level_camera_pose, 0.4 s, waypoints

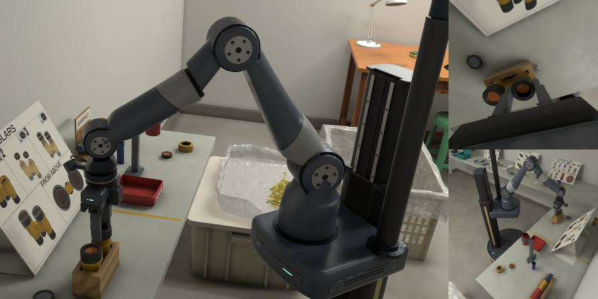R -224 686 1032, 0 100 -1, 19 1 98, 43. Base. Camera 1579, 3 41 91, 100 -8 0
R444671508500600499519501598043 B500500500

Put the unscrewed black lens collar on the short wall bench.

R443667509500600500520500598034
